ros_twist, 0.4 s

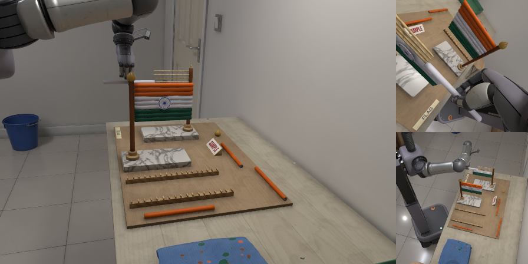R 446 -122 1020, 17 18 -97, -64 -73 -25, 2, tips 13 29 105, 13 50 106, 5 36 61, -9 34 54. Base. Camera -284 -854 1257, 79 49 -37, 54 -84 6

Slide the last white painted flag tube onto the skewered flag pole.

twist: {linear: {x: 0.097, y: -0.082, z: 0.001}, angular: {x: -0.01, y: 0.00, z: 0.00}}
gripper: {position: 0.000}
thumb: {thumb_x: 0.000, thumb_y: 0.000, thumb_z: 0.000}
index: {index_x: 0.000, index_y: 0.000, index_z: 0.000}
middle: {middle_x: 0.000, middle_y: 0.000, middle_z: 0.000}
ring: {ring_x: 0.000, ring_y: 0.000, ring_z: 0.000}
cmd_vel: {linear: {x: 0.000, y: 0.000}, angular: {z: 0.000}}
